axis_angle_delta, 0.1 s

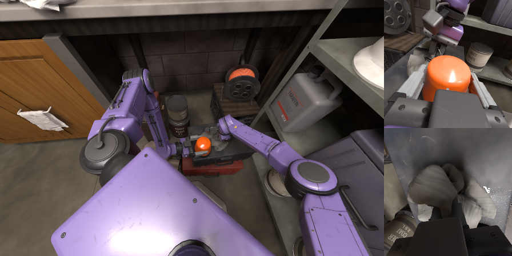R 501 146 396, 17 12 -98, -62 -76 -21, 17. L 371 185 439, 79 -58 -22, -59 -81 0, 86. Camera 102 44 1098, 41 33 -85, 63 -78 0

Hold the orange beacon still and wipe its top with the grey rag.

right position: -1.3 -2.8 -0.1; rotation: -0.34 0.86 -0.38 0.2; gripper: 1.0
left position: 0.0 0.0 0.0; rotation: -0.31 0.95 0.09 0.1; gripper: 7.6
